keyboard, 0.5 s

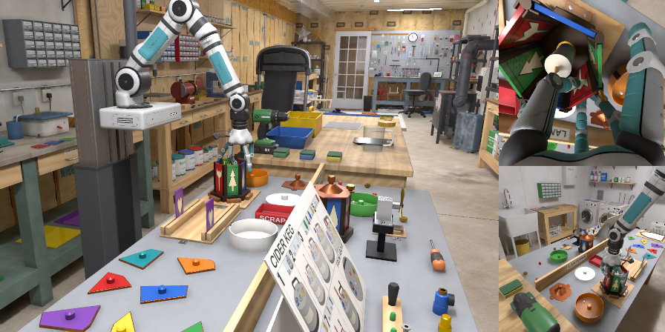R -35 421 1611, 1 100 3, 76 -2 65, 17, tips 0 -17 146, 97 -31 141, 10 12 147, -10 12 147, -97 -32 141. Base. Camera 554, 0 26 97, 100 -1 0

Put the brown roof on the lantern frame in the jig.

> r24 thumb 0 1 0 index 8 -2 -6 little -10 -3 -7
